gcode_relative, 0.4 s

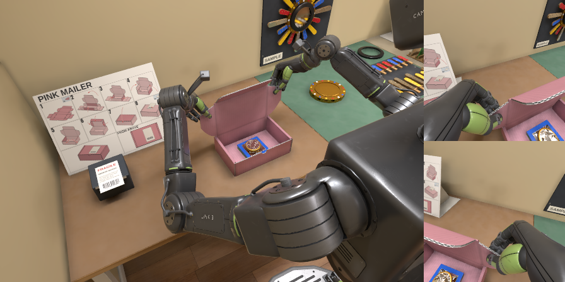R 598 -121 181, -10 53 -84, 100 4 -9, 0, tips 15 41 124, 20 54 125, 4 53 125, -13 52 122, -28 51 109. L 592 146 182, -8 -53 -85, -100 5 6, 0, tips 16 -40 124, 21 -54 125, 4 -52 125, -13 -50 122, -27 -50 110. Base. Camera -115 400 786, 67 -25 -70, -41 -91 -8

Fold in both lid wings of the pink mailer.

T1 G91 G1 X-1.8 Y0.2 Z0.6 A0.5 B0.9 C-3.4 S0.0
T2 G91 G1 X-1.9 Y-0.1 Z-0.3 A-0.1 B0.7 C3.4 S0.0
